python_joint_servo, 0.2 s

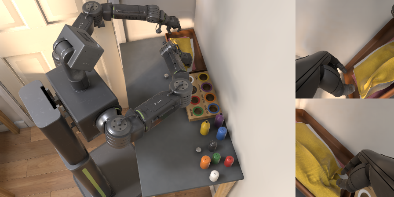R joints 80 1 -99 67 46 -74 100, 609 60 51, 2 9 -100, 94 -35 -1, 5, tips 13 27 105, 13 52 106, 5 37 62, -8 34 55, -18 33 50. L joints 84 45 -93 80 66 -42 19, 671 227 118, 15 9 -98, -91 41 -10, 17, tips 12 -19 105, 13 -61 106, 5 -36 62, -8 -34 55, -18 -33 50. Torso joints 693. Base. Camera -55 -671 1311, 26 46 -85, 81 -58 -6
right.servo_j([1.395, 0.019, -1.734, 1.177, 0.804, -1.298, 1.740])
right.gripper.move(0.005)
right.move_thumb(0.013, 0.027, 0.105)
right.move_index(0.013, 0.052, 0.106)
right.move_middle(0.005, 0.037, 0.062)
right.move_ring(-0.008, 0.034, 0.055)
right.move_little(-0.018, 0.033, 0.050)
left.servo_j([1.471, 0.780, -1.629, 1.396, 1.150, -0.739, 0.340])
left.gripper.move(0.017)
left.move_thumb(0.012, -0.019, 0.105)
left.move_index(0.013, -0.061, 0.106)
left.move_middle(0.005, -0.036, 0.062)
left.move_ring(-0.008, -0.034, 0.055)
left.move_little(-0.018, -0.033, 0.050)
torso.move(0.693)
base.move(0.000, 0.000, 0.000)

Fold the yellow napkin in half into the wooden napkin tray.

right.servo_j([1.455, 0.069, -1.787, 1.280, 0.806, -1.306, 1.807])
right.move_index(0.013, 0.051, 0.106)
left.move_index(0.012, -0.062, 0.106)
left.move_little(-0.018, -0.033, 0.049)
